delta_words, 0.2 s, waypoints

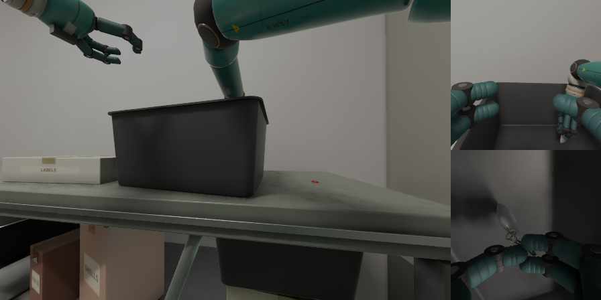R -30 23 527, -27 96 -10, -38 -21 -90, 0, tips 0 -7 130, 12 4 131, -12 0 129. L -238 -238 373, 36 -1 93, 93 1 -36, 53, tips 0 36 134, 12 -35 134, -12 -35 135. Camera 101, 0 -1 100, 100 0 0

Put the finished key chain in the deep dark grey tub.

R left 1 down 3 near 6 tipaway 1 ccw 4 open 1t500505497i500494497m500498499 L right 0 open 1t500501499i500500500m500499500
